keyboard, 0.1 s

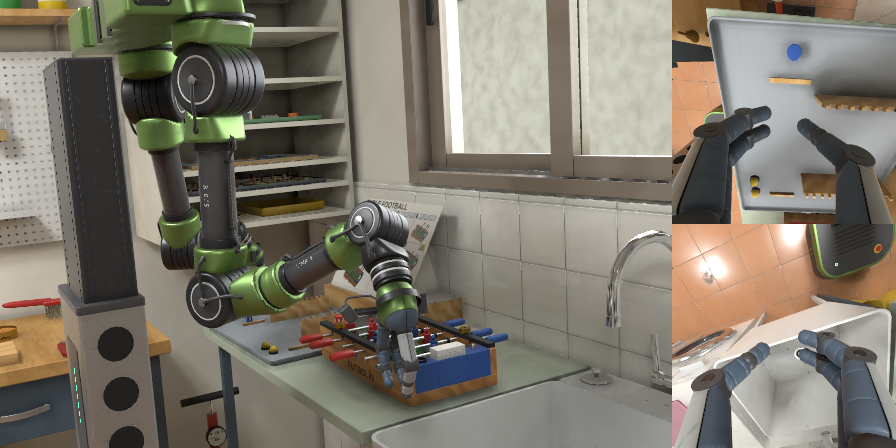R 71 391 1083, 0 100 0, -23 0 97, 31, tips 0 -24 145, 12 24 146, -12 24 146. L -279 485 2168, 0 100 -1, 89 0 45, 28, tips 0 23 145, 12 -22 146, -12 -22 147. Base. Camera 589, -1 13 99, 100 7 0

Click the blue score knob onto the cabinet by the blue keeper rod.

L> a5 f8 w15 q3
